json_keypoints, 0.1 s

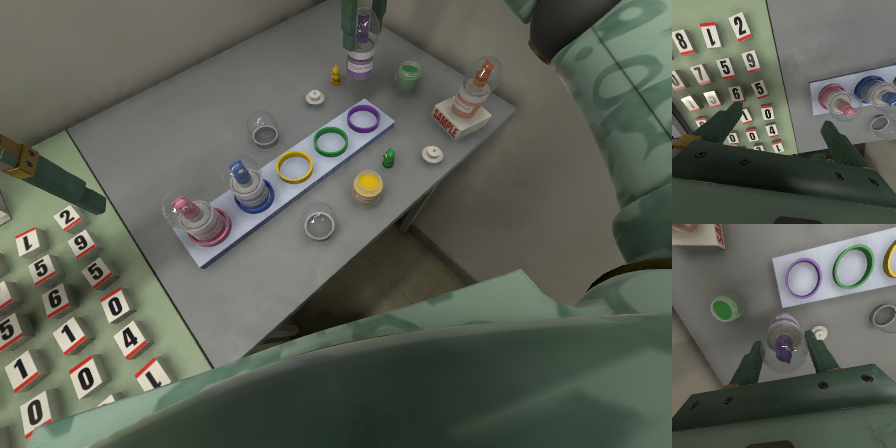R 637 -198 932, 0 0 -100, -45 89 -1, 57. L 389 254 963, 1 0 -100, 1 -100 0, 110. Base. Camera 195 -17 1192, 38 -11 -92, -29 -96 0
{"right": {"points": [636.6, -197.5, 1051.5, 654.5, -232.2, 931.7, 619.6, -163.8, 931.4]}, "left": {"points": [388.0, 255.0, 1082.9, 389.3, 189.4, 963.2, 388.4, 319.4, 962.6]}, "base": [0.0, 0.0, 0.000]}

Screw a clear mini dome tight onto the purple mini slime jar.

{"right": {"points": [608.7, -192.0, 1042.9, 634.7, -213.3, 922.8, 581.7, -171.1, 923.0]}, "left": {"points": [387.7, 254.7, 1082.9, 389.1, 189.2, 963.2, 388.2, 319.2, 962.7]}, "base": [0.0, 0.1, 0.000]}
